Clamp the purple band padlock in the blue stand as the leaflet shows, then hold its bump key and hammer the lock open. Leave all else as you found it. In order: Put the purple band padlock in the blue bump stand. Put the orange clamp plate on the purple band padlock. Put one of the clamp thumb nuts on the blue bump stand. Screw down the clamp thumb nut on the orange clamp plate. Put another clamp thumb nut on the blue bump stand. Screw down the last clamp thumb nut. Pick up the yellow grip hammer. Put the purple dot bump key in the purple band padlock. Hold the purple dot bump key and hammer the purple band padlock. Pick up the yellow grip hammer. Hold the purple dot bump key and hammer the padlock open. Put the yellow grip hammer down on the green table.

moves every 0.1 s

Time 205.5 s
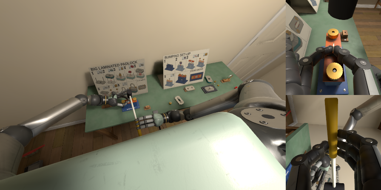C558 R495643288403500477504401487011t500484645i523514646m500513646r477513647e618582306 L472662338591537518519503402000t500507644i523413641m500494646r477421645e381594261 E484558

hold
hold
hold
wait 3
R500500500
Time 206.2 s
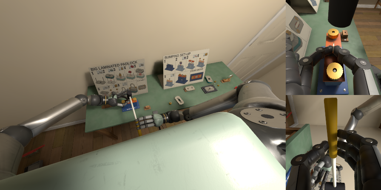C558 R495644288403500477503401488011t500484645i523514646m500513646r477513647e617584306 L472662338591537518519503402000t500507644i523413641m500494646r477421645e381594261 E484558

hold
hold
hold
R501481498506498500500
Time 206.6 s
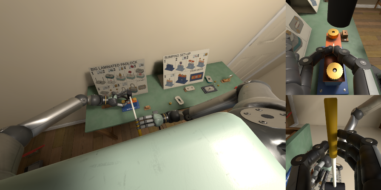C558 R495644288403500477503401487011t500484645i523514646m500513646r477513647e617584306 L472662338591537518519503402000t500507644i523413641m500494646r477421645e381594261 E484558

R501463497512496501500
R494455497515497502500e510474502
R487460496513499503500e503484504
R489474498508500503500
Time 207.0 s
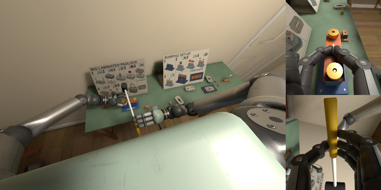C558 R492626287404501474507405469011t500484645i523514646m500513646r477513647e621574307 L472661338591537518519503402000t500507644i523413641m500494646r477421645e381594261 E484558

R497499499501500501500i500489496r500492497
R504544503486500496500
R509585507472500491500
R512595508469500489500e469549503
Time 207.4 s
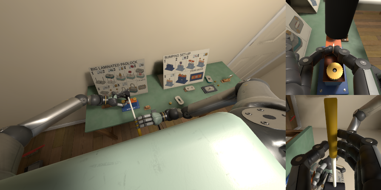C558 R494650289404503473499400495011t500484645i523514646m500513646r477513647e616583308 L472661338591537518519503402000t500507644i523413641m500494646r477421645e381594261 E484558

R512523502493500497500e496507500
R512443496519500506500i500493497r500487495e528460494 Lt500480489m500531480
R508420493526500508500e535449489
R498475493508500502500i500488496r500493498e508487498
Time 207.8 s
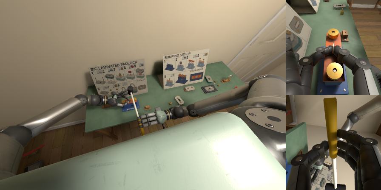C558 R498634289404502473504403478011t500484645i523514646m500513646r477513647e622575306 L472661338591537518519503402000t500507644i523413641m500494646r477421645e380594261 E484558

R490527495491500497500e482522509
R491528499491500498500
hold
R500500498
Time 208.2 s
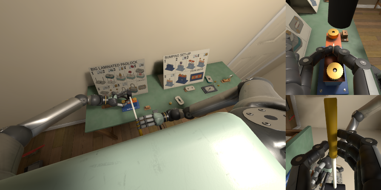C558 R496644288404502473501401488011t500484645i523514646m500513646r477513648e617581308 L473661337591537518519502402000t500507644i523413641m500494646r477421645e381594261 E484558

hold
hold
R502476500508499501500
R501452500516498502500
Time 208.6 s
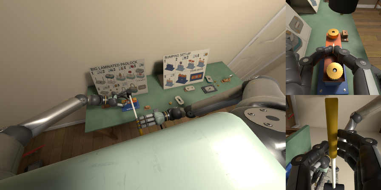C558 R496637288404503473502402480011t500484645i523514646m500513646r477513648e619578307 L472661337591537518519502402000t500507644i523413641m500494646r477421645e381594261 E484558

R487443498520499504500
R475451495517500505500
R480480495507500502500
R495519497494499498500e489511509
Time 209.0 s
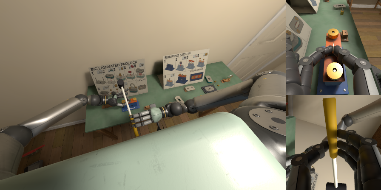C558 R489623287404505473506407465011t500484645i523514646m500513646r477513648e622572308 L473661338591537518519503402000t500507644i523413641m500494646r477421645e381594261 E484558

R510561503480500494500t500523489m500484493r500491496e482525509
R519591509470500490500e475540506
R523594510470500490500e475544500
R523524505493500497500e503503495
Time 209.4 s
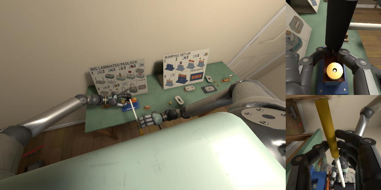C558 R497656290405505470494400501011t500484645i523510645m500513646r477517648e612586309 L472661337591537518519503402000t500507644i523413641m500494646r477421645e381594261 E484558

R523438500520501506500i500494497r500485495e538450486
R517419495526501508500
R496476492508500503500i500488495r500493497
R480527493491499497500
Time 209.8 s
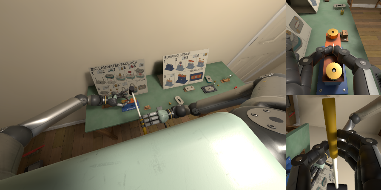C558 R500639289404505472500402482011t500484645i523514646m500513646r477513647e623572306 L472662338591537519519503402000t500507644i523413641m500494646r477421645e380594262 E484558

R482529497i500490496r500490496
R492510499497500499500
hold
hold
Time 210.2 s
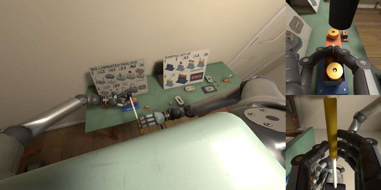C558 R497644288404505471498401488011t500484645i523514646m500513646r477513647e618579308 L472662338591537518519503402000t500507644i523413641m500494646r477421645e381594261 E484558

hold
R501475499509501501500
R499452499517501503500
R485443496520500505500i500488495r500492497
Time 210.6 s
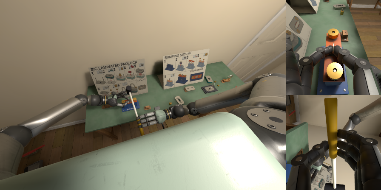C558 R497631288404507473501404473011t500484645i523514646m500513646r477512647e623573306 L472662338591537518519503402000t500507644i523413641m500494646r477421645e381594261 E484558

R471450493517500505500
R477482494507500502500
R493521497494500498500
R511562504480500494500
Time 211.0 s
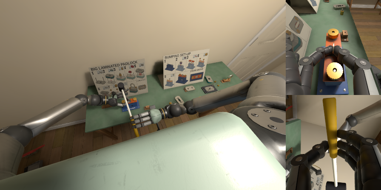C558 R490630287404507473501404471011t500484645i523514646m500513646r477513647e621573308 L473662338591537518519503402000t500507644i523413641m500494646r477421645e381594261 E484558

R522590510470500491500
R526595512469500490500
R526524506492500497500
R528443500519501505500i500494498r500484494e537451485
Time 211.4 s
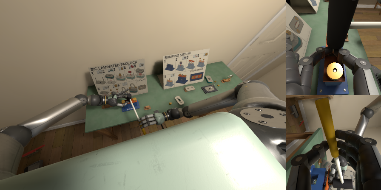C558 R501651291405507471494400495011t500484645i523513645m500513646r477514648e616584306 L472662337591537518519502402000t500507644i523413641m500494646r477421645e381594261 E484558

R522417496527501508500
R497468492510500503500i500489496r500492497
R476524491492499497500
R477529496491499498500
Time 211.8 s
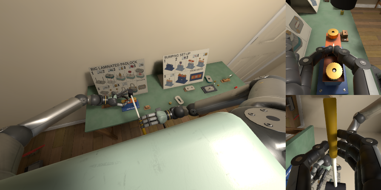C558 R499642289404508472496401486011t500484645i523514646m500513646r477513647e622575305 L472661338591537518519503402000t500507644i523413641m500494646r477421645e380594262 E484558

R490511499497500499500
hold
hold
hold
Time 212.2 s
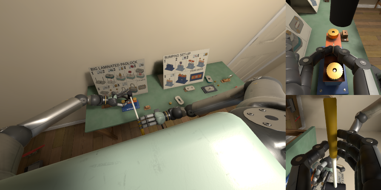C558 R498644289404508472496401487011t500484645i523514646m500513646r477513647e620578307 L472661338591537518519503402000t500507644i523413641m500494646r477421645e380594261 E484558

R500495499502500501500
R499475499508501502500
R496454498515501504500
R482445496519501506500e508480499
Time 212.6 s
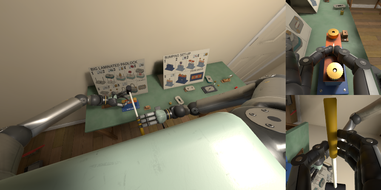C558 R497631288404508474499404473011t500484645i523514646m500513646r477513647e624572304 L472661338591537518519503402000t500507644i523413641m500494646r477421645e381594261 E484558

R469451494517500506500
R476482494506500502500
R495525497492500497500
R512565504479500494500r500489496
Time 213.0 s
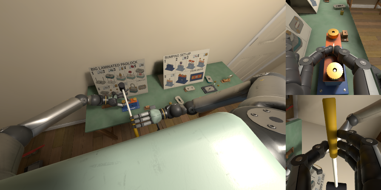C558 R490630287404508474500404472011t500484645i523514646m500513646r477513647e622573307 L473662338591537518519503402000t500507644i523413641m500494646r477421645e381595261 E484558

R522592510470500491500e477538506
R526593512469500490500e475539504
R525524506492500497500
R526446500518501505500i500496499m500484494r500483494
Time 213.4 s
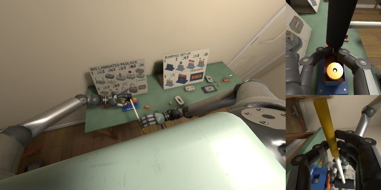C558 R501652291404508472493400496011t500484645i523512645m500513646r477515648e616584307 L473661337591537518519502402000t500507644i523413641m500494646r477421645e381594261 E484558

R522416495527501508500
R500462492512500503500i500489496r500491496
R477519492494499498500
R477529496491499498500e474528521
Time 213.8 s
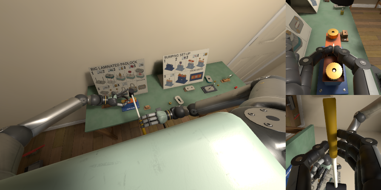C558 R499642289404508473496401486011t500484645i523514646m500513646r477513647e622575305 L472661338591537518519503402000t500507644i523413641m500494646r477421645e380594262 E484558

R490511498496500499500
R499500498
hold
hold
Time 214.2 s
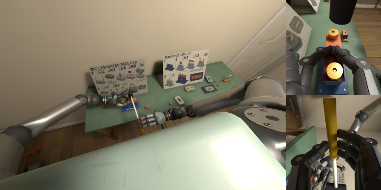C558 R498643289404508473495401488011t500484645i523514646m500513646r477513647e620577307 L472661338591537518519503402000t500507644i523413641m500494646r477421645e380594261 E484558

R500499500501500500500
R499487500505500501500
R500464498512499503500
R491439498520499506500
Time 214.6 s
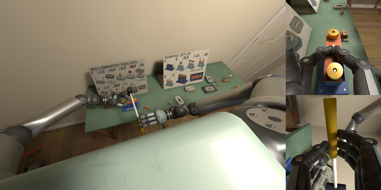C558 R498633289404509473498403476011t500484645i523514646m500513646r477513647e623573305 L472661337591537518519503402000t500507644i523413641m500494646r477421645e381594261 E484558

R472421498526499509500e509476499
R471451495e495492510
R486516493495500499500e484515515
R505574498477500492500i500492497m500484493r500488496e477533514
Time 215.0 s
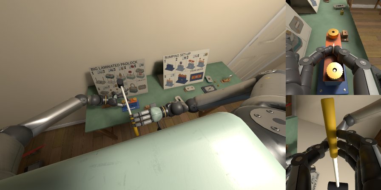C558 R490626287404508473501405469011t500484645i523513646m500513646r477514647e623570307 L473662338591537518519503402000t500507644i523413641m500494646r477421645e381594262 E484558

R518596506469500490500e475541509
R524601512467500489500e473545504 Lt500479488m500530481
R526565509479500492500e487526498
R526483502506500501500r500486495e521476491
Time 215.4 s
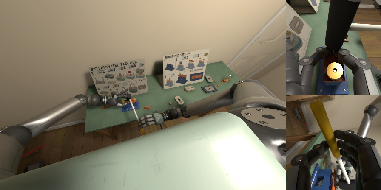C558 R500657291405509470490400502012t500484645i523510644m500513646r477518649e613585309 L472661337591537518519502402000t500507644i523413641m500494646r477421645e381594261 E484558

R527420497525501507500i500498499r500479492e548438476
R512432493521501506500i500494498r500485494
R485493491502500501500i500489496r500491497
R475525494492499498500 L500500500
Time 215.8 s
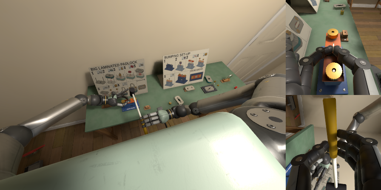C558 R500641290404509472495401485011t500484645i523514646m500513646r477513647e624572305 L472662338591537519519503402000t500507644i523413641m500494646r477421645e380594262 E484558

R484518498494500499500
hold
R501499497
hold
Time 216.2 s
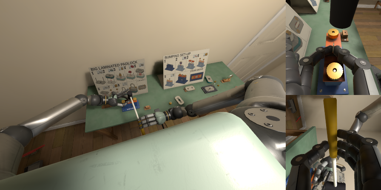C558 R499643289404509472495401488011t500484645i523514646m500513646r477513648e620577307 L472662338591537518519503402000t500507644i523413641m500494646r477421645e381594261 E484558

R500486498505500501500
R498464496513501503500
R490442496521502506500e518473490
R476424497527501509500e511475496
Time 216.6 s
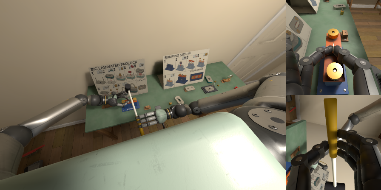C558 R496625288403509476500406467011t500484645i523514646m500513646r477513648e625570304 L472662338591537518519503402000t500507644i523413641m500494646r477421645e381594261 E484558

R475453496
R489519494494500498500
R505574499476500492500i500492497r500487495
R515595507469500490500e472541513
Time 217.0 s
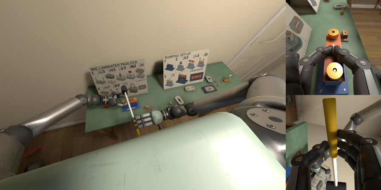C558 R493638288404510474496402480011t500484645i523514646m500513646r477513648e621574307 L473662338591537518519503402000t500507644i523413641m500494646r477421645e381595262 E484558

R520602512467500489500e469545509
R521562509480500493500e484525502
R523481501506501501500r500485494e520477491
R524418496526501507500i500499500r500478491
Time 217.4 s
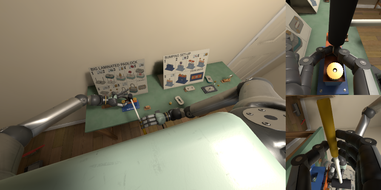C558 R503648290404510473492401491011t500484645i523514646m500513646r477513647e617581308 L473662337591537518519502402000t500507644i523413641m500494646r477421645e381595261 E484558

R510433492521500506500i500495499r500484493
R486495491501500501500i500488496r500492497e496509501
R479523495492500498500
R487515498
